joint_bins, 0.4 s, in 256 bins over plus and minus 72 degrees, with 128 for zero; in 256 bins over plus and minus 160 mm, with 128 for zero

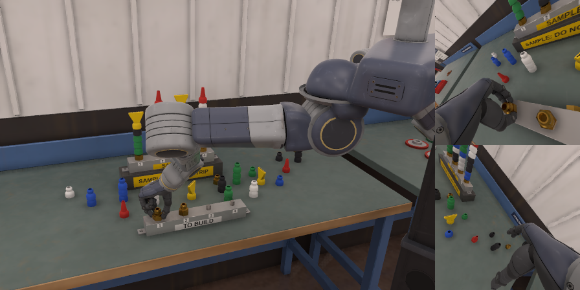R joints 94 59 -63 111 65 -86 2, 407 -418 1107, 0 0 -100, 100 0 0, 96, tips 15 -12 123, 24 105 124, 6 106 125, -10 40 66, -21 39 60. L joints 44 86 -127 87 36 -43 94, 557 256 907, 2 0 -100, -97 -22 -2, 20, tips 17 -27 124, 24 -62 125, 6 -63 125, -9 -40 59, -21 -40 53. Torso joints 685. Base. Camera -221 866 1555, 61 -68 -40, -74 -67 2

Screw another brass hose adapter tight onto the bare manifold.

129 129 127 128 128 129 128 255 128 128 128 128 128 128 128 128 128 128 128 128 128 128 128 124 141 106 119 136 182 99 10 126 128 129 128 128 128 128 128 128 127 127 127 128 127 127 129 128 128 128
